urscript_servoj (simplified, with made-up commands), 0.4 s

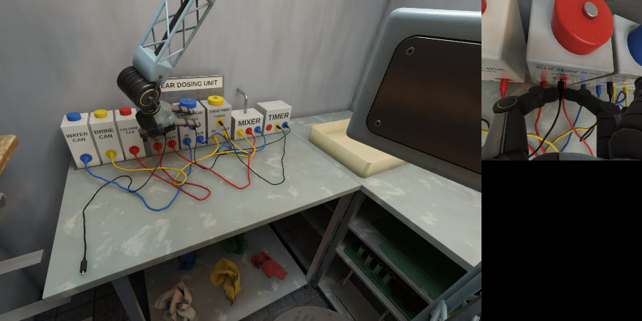R joints 8 79 32 86 66 -53 17, 868 71 918, 48 -38 -79, -28 -92 27, 5, tips 0 -16 158, 30 126 155, 0 12 161, -30 126 155. Torso joints 803. Camera 119 391 1332, 59 -58 -56, -67 -74 7
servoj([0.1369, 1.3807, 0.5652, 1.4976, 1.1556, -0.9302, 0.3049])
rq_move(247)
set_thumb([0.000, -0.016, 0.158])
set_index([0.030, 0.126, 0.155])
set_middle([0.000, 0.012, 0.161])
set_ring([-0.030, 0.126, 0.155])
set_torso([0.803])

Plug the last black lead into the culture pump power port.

servoj([0.1312, 1.3878, 0.5676, 1.4748, 1.1767, -0.9469, 0.3096])
rq_move(255)
set_thumb([0.000, -0.004, 0.150])
set_middle([0.000, -0.008, 0.149])
